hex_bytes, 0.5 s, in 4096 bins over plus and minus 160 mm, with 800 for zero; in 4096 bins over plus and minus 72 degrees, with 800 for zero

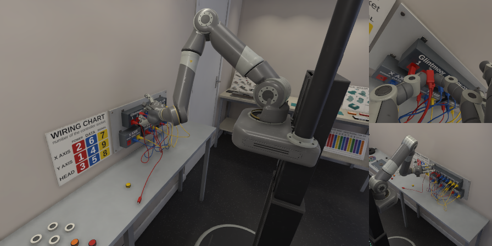R -199 396 975, -67 29 68, 35 -68 64, 8, tips 0 -18 175, 30 96 176, 0 13 177, -30 96 175. Base. Camera 1523, 2 41 91, 100 -6 0

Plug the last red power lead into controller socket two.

5BD71FA186ED7C363BFFF800800800800800800800800800800800800800800800
